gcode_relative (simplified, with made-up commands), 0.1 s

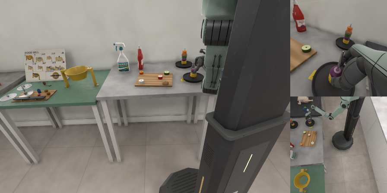R 628 -289 86, 12 39 -91, 95 -30 0, 24, tips 21 26 148, 20 85 150, 8 54 75, -13 52 67. Base. Camera -408 429 620, 81 -21 -54, -30 -95 -7

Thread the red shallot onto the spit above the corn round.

G91 G1 X0.0 Y0.0 Z-3.3 A0.0 B0.0 C0.0 S9.7
